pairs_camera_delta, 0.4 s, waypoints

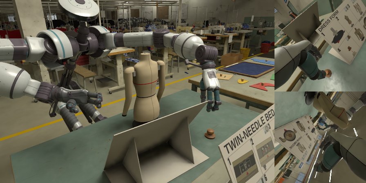R -201 60 744, 53 27 -80, 85 -23 48, 71, tips 22 12 153, 30 103 154, 6 103 154. L 339 62 905, 2 93 38, -9 -38 92, 58, tips 21 -19 153, 30 -97 155, 5 -97 154. Base. Camera 593, -3 -93 -38

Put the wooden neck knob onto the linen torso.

R: position x=+0 y=+0 z=+0 grip=-1 thumb thumb_x=+0 thumb_y=+0 thumb_z=+0 index index_x=+0 index_y=+0 index_z=+0 middle middle_x=+0 middle_y=+0 middle_z=+0 | L: position x=+43 y=+101 z=+34 rotation rx=-0.8 ry=-20.1 rz=-9.2 grip=+1 thumb thumb_x=+0 thumb_y=+1 thumb_z=+0 index index_x=+0 index_y=+0 index_z=+0 middle middle_x=+0 middle_y=+0 middle_z=+0 | base forward=+0 left=+0 turn_left=+0.0
